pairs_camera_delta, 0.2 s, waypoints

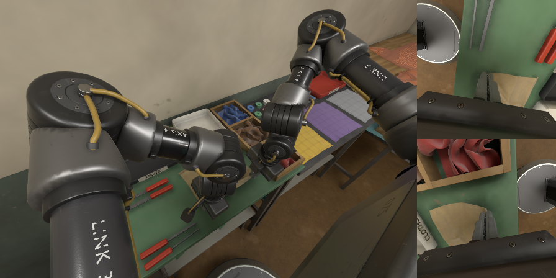R 162 125 667, -14 57 81, 56 72 -41, 2. L -12 206 583, -14 57 81, -56 -72 40, 2. Base. Camera 615, 5 -67 -74

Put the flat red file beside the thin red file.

R: position x=+11 y=+27 z=+3 rotation rx=+0.3 ry=-0.1 rz=+0.1 grip=-1 | L: position x=+11 y=+26 z=+4 rotation rx=+0.1 ry=-0.1 rz=+0.1 grip=+1 | base forward=+0 left=+0 turn_left=+0.0
